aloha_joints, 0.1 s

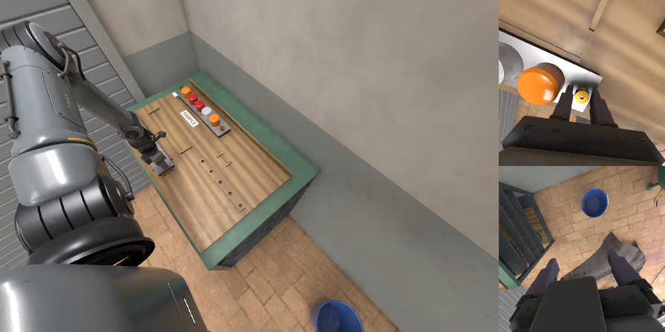R joints -36 132 16 130 -49 9 153, 363 -336 267, 0 0 -100, 0 -100 0, 94. L joints -11 105 -71 99 -8 6 -66, 104 647 53, 0 0 -100, 34 -94 0, 33. Torso joints 596. Base. Head 55 61. Camera 197 54 831, 27 40 -87, 82 -57 0
[-0.188, 1.835, -1.238, 1.726, -0.132, 0.106, -1.152, 0.35, -0.620, 2.296, 0.286, 2.272, -0.861, 0.164, 2.668, 1.00, 0.596, 0.000, 0.000, 0.000, 0.968, 1.065]

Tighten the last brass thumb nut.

[-0.125, 1.829, -1.281, 1.724, -0.154, 0.105, -0.721, 0.35, -0.620, 2.296, 0.286, 2.272, -0.861, 0.164, 2.668, 1.00, 0.596, 0.000, 0.000, 0.000, 0.968, 1.065]
